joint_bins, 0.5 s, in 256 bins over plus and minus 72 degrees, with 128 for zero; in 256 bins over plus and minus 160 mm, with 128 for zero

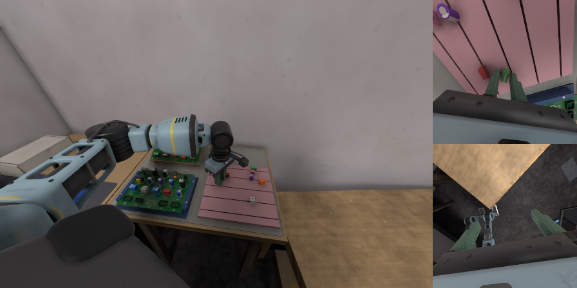R joints 131 80 -75 130 -69 110 -127, 341 -363 218, 0 0 -100, 0 -100 0, 110. L joints 108 45 -85 100 82 -89 -46, 524 235 23, 0 0 -100, -98 18 0, 22. Torso joints 386. Base. Head 32 36. Camera 196 46 473, 69 43 -59, 53 -85 0

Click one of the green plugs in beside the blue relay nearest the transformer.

128 128 128 128 128 128 128 255 128 128 128 128 128 128 128 15 128 128 128 128 128 128
